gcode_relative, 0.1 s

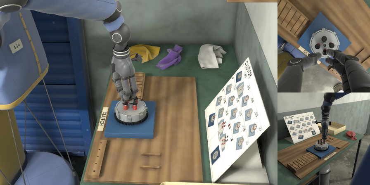R 637 -118 949, 1 0 -100, 75 -66 0, 12, tips 0 -18 176, 15 17 178, -15 17 178. Base. Camera 1049 -1318 1805, -23 80 -56, 96 26 -3

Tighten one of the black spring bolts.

G91 G1 X-0.1 Y0.1 Z-2.9 A0.0 B0.0 C3.5 S12.7
